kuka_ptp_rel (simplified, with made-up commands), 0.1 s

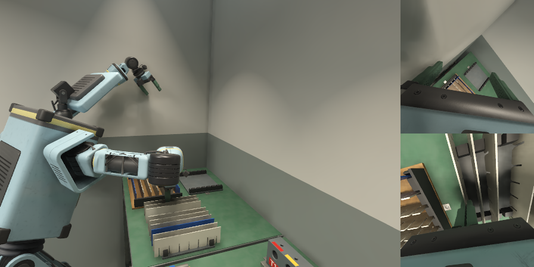R joints 134 79 -121 129 -94 79 81, 364 -367 56, 0 0 -100, -53 -85 0, 2. L joints 148 -3 -65 24 75 -91 35, 665 66 540, 61 -18 -77, 2 -97 25, 110. Torso joints 433. Base. Camera -339 -1067 580, 79 59 -20, 60 -80 3

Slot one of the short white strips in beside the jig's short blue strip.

R: PTP_REL {A1 0.86, A2 0.30, A3 0.97, A4 0.24, A5 1.15, A6 1.41, A7 -0.17}
R: GRIP(0.0)
L: PTP_REL {A1 -0.02, A2 0.07, A3 0.00, A4 0.17, A5 0.00, A6 -0.03, A7 0.08}
